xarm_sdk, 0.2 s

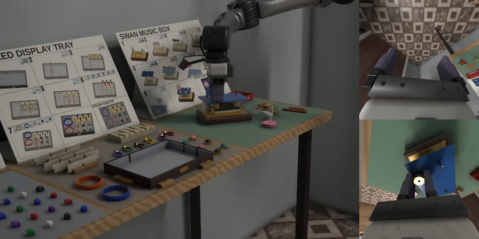R 465 -656 85, 0 0 -100, -99 -16 0, 23. L 497 -48 232, 0 0 -100, 0 -100 0, 94. Base. Camera 1998 -544 479, -95 -14 -29, -14 99 -3
right.set_servo_cartesian([464.6, -655.6, 85.2, -179.9, -0.1, -80.9])
right.set_gripper_position(210)
left.set_servo_cartesian([496.8, -47.5, 232.0, -180.0, 0.0, 0.0])
left.set_gripper_position(850)
base.move(0.0, 0.0, 0.0)

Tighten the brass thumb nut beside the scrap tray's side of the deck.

right.set_servo_cartesian([464.5, -655.7, 85.4, -179.9, -0.1, -109.4])
right.set_gripper_position(3)
